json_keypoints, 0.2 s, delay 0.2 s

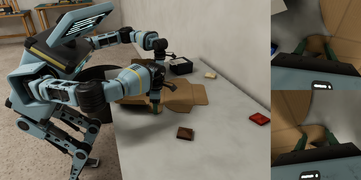R 611 -161 816, 0 7 -100, -4 -100 -7, 62. L 626 168 816, 0 -7 -100, -4 -100 7, 61. Base. Camera 647 -956 1396, -14 85 -51, 99 12 -7
{"right": {"points": [611.2, -169.3, 936.0, 613.0, -120.1, 819.2, 609.3, -201.7, 813.4]}, "left": {"points": [625.7, 175.7, 935.4, 624.0, 127.0, 818.3, 627.1, 208.2, 812.9]}, "base": [0.0, 0.0, 0.000]}

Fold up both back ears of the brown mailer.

{"right": {"points": [610.4, -177.0, 966.6, 612.8, -113.6, 857.1, 609.6, -192.2, 841.0]}, "left": {"points": [624.7, 184.2, 966.2, 622.9, 120.4, 857.0, 626.5, 198.6, 840.6]}}
